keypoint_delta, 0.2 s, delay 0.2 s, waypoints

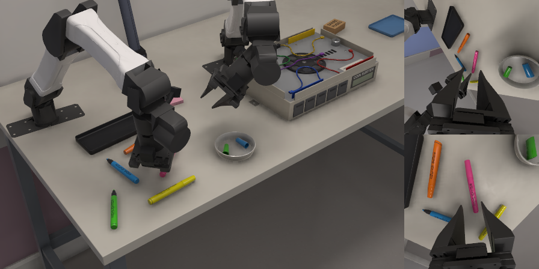R -104 770 971, 4 97 24, 98 1 -21, 40. L 5 696 1076, -68 73 -8, 72 65 -25, 34. Camera 822, -1 60 80, 100 2 0

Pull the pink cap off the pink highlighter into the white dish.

R501505499503500503502499501 L500498501492495502500499500
